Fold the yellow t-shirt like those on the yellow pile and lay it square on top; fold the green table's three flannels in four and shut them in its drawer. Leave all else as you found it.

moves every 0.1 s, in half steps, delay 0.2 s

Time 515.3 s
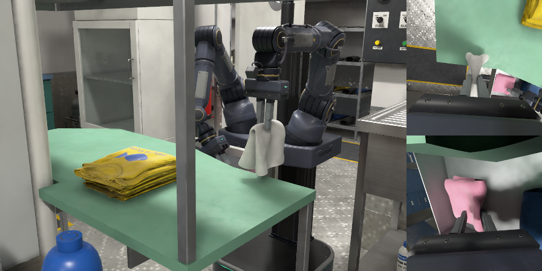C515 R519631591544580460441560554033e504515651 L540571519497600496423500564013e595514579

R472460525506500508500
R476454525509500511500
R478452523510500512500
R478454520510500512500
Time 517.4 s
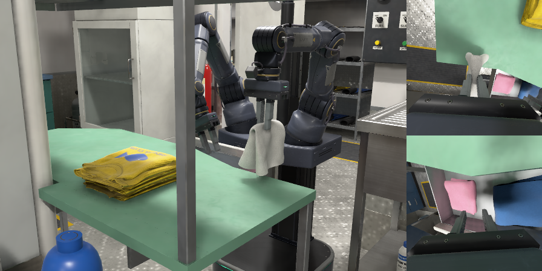C515 R508613601533590470434544561036e494505674 L540571519497600496423500564013e595514579

Re453522518
Re454524517
Re456528515
Re454530514
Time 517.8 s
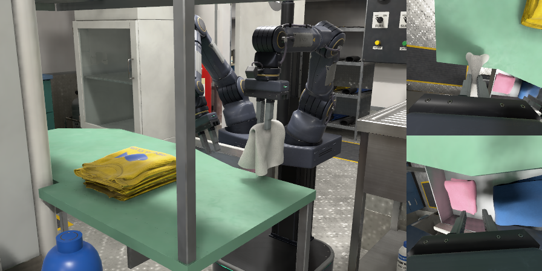C515 R508613600533590470434544561036e485509678 L540571519497600496423500564013e595514579

R501500502e454532514
Re454536514
Re454542514
Re454544514
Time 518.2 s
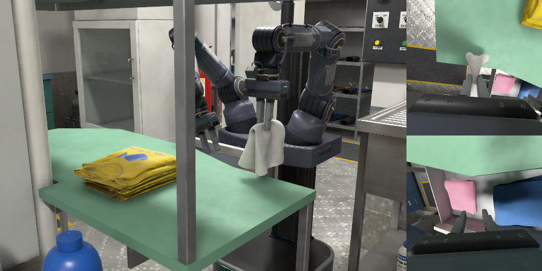C515 R508613600533590470434544560036e475516682 L540571519497600496423500564013e595514579

R497494505e466534515 L502498509
R489486512503500503500e485510517 L505500519
R482480519504500505500 L510500531502502499500
R477474526504500505500 L515498537
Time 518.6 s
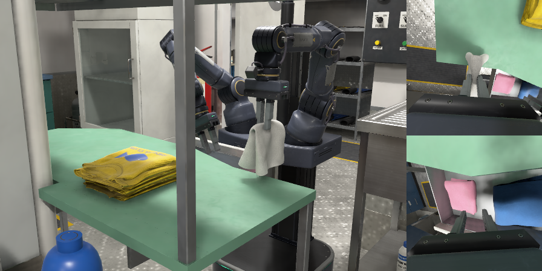C515 R508612601533590470434544561036e469522684 L540571520497600496423500564013e595514580

R470470532505498506500 L512500544502502499500
R464464535505498506500 L516500551503502497500
R459458538506500508500 L518502560503502497500
R456456544508500509500 L519502565503502497500
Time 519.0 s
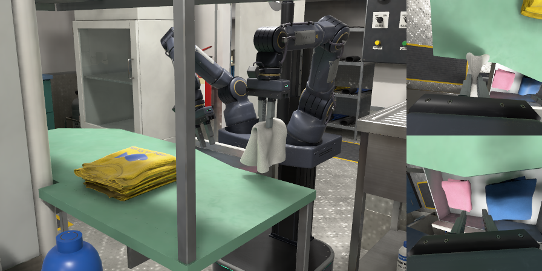C515 R501606607529592474431539562036e471517693 L543572529498600498424500565013e601508585

R453458546507494512500 L512502572
R451468548504486515500 L500504580503502500500
R453478546501478517500 L486506584504502502500
R454486545500474518500e508492535 L471506585505502503500
